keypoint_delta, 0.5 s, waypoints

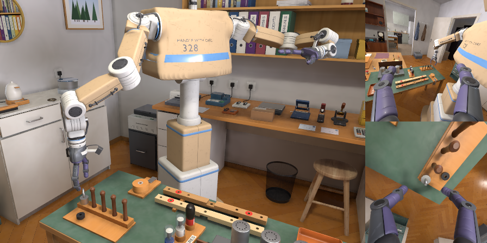R -368 544 879, 0 100 0, 3 0 -100, 73, tips 0 -48 146, 0 41 147. L 483 109 1189, -84 7 -54, -54 -22 81, 126, tips 0 75 146, 0 -74 147. Base. Camera 666, 0 33 95, 100 -1 0

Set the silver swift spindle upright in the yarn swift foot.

R499568500500499483499499518t500508500i500491500 L499500500501500500501500500 B500500500
